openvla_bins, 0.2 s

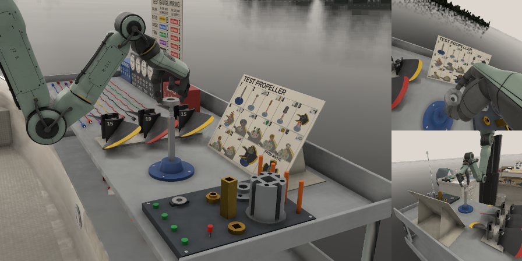R -73 -101 1307, -6 85 53, 98 -5 19, 32, tips 20 20 149, 19 88 150, 8 54 75, -14 52 68. Base. Camera 1466, 1 -94 -33

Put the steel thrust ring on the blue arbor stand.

129 137 131 128 127 131 38 128 128 128 128 128 128 128 128 128 128 128 128 128 128 128
